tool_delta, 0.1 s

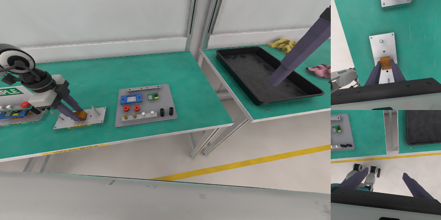R 317 159 198, 0 100 0, 100 0 -6, 128. L -392 411 276, 0 100 0, -16 0 99, 35. Base. Camera 444, 0 81 59, 100 0 0

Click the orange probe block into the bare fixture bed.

R500500500 L500500504500500500490 B500500500
